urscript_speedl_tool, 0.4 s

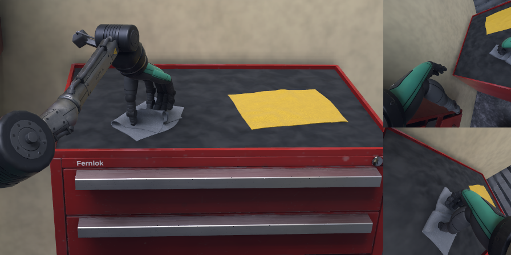R -82 564 1207, 0 100 0, 50 -1 86, 52, tips 15 14 125, 21 80 126, 4 80 125, -13 80 122, -27 83 109. L -343 317 1323, 0 100 0, -65 0 -76, 96, tips 15 12 123, 21 -106 124, 4 -106 125, -13 -107 122, -28 -104 102. Camera 1541, 2 44 90, 100 -3 0

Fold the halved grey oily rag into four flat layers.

speedl(in_tool([0.000, 0.000, 0.012, 0.00, 0.00, 0.00]), a=5) # right
rq_move(118) # right
set_thumb([0.000, 0.000, 0.000]) # right
set_index([0.000, 0.000, 0.000]) # right
set_middle([0.000, 0.000, 0.000]) # right
set_ring([0.000, 0.000, 0.000]) # right
set_little([0.000, 0.000, 0.000]) # right
speedl(in_tool([0.000, 0.000, 0.000, 0.00, 0.00, 0.00]), a=5) # left
rq_move(0) # left
set_thumb([0.000, 0.000, 0.000]) # left
set_index([0.000, 0.000, 0.000]) # left
set_middle([0.000, 0.000, 0.000]) # left
set_ring([0.000, 0.000, 0.000]) # left
set_little([0.000, 0.000, 0.000]) # left
